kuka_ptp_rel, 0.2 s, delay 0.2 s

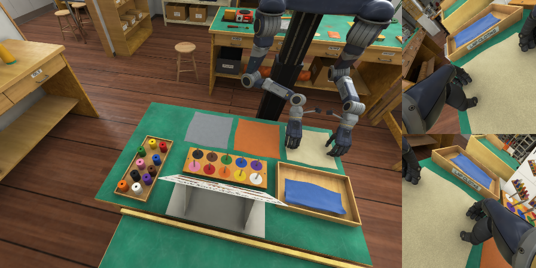R joints -26 2 -28 89 -29 -64 64, 372 60 16, 3 12 -99, 100 -1 3, 42, tips 15 19 124, 21 76 126, 4 76 125, -13 77 122, -28 79 109. L joints -33 -25 36 104 24 -45 -5, 376 244 16, 3 -12 -99, -100 0 -3, 42, tips 15 -19 124, 21 -76 126, 4 -76 125, -13 -77 122, -27 -79 109. Torso joints 674. Base. Camera 1085 -312 836, -62 -13 -77, -21 98 0

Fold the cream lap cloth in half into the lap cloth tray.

R: GRIP(35.5)
R: SET_thumb({thumb_x 1.2, thumb_y 6.3, thumb_z -0.6})
R: SET_index({index_x 0.0, index_y -3.0, index_z 0.1})
R: SET_middle({middle_x 0.2, middle_y -1.7, middle_z -1.5})
R: SET_ring({ring_x 0.0, ring_y -4.3, ring_z 0.0})
R: SET_little({little_x -0.6, little_y -5.4, little_z 0.0})
L: GRIP(28.2)
L: SET_thumb({thumb_x 0.5, thumb_y -8.8, thumb_z -2.1})
L: SET_index({index_x 0.0, index_y 4.1, index_z -1.0})
L: SET_middle({middle_x 0.1, middle_y 3.4, middle_z -1.2})
L: SET_ring({ring_x 0.0, ring_y 1.5, ring_z 0.0})
L: SET_little({little_x 0.0, little_y 1.5, little_z 0.0})
